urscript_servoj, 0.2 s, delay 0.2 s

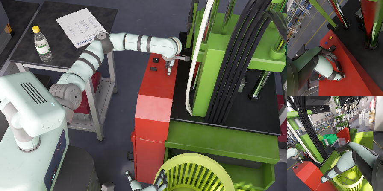R joints 69 44 -7 123 -129 97 -118, 423 -44 1241, -18 87 -47, 98 18 -4, 81, tips 13 -10 103, 18 89 104, 3 90 105. L joints 32 91 -18 85 114 -124 142, 430 585 979, 0 -28 -96, 12 -95 27, 46, tips 12 -10 104, 18 -69 105, 3 -68 105. Torso joints 227. Camera 470 -361 2054, -10 58 -81, 98 17 0
servoj([1.1977, 0.7699, -0.1183, 2.1510, -2.2551, 1.6905, -2.0626]) # right
rq_move(0) # right
set_thumb([0.013, -0.010, 0.103]) # right
set_index([0.018, 0.089, 0.104]) # right
set_middle([0.003, 0.090, 0.105]) # right
servoj([0.5658, 1.5846, -0.3202, 1.4892, 1.9943, -2.1686, 2.4711]) # left
rq_move(108) # left
set_thumb([0.012, -0.010, 0.104]) # left
set_index([0.018, -0.069, 0.105]) # left
set_middle([0.003, -0.068, 0.105]) # left
set_torso([0.227])

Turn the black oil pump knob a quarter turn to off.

servoj([1.1997, 0.7707, -0.1177, 2.1526, -2.2551, 1.6919, -2.0607]) # right
servoj([0.4342, 1.6292, -0.1758, 1.5193, 1.9605, -2.0564, 2.2787]) # left
set_thumb([0.012, -0.009, 0.104]) # left
set_index([0.018, -0.068, 0.105]) # left
set_middle([0.003, -0.069, 0.105]) # left
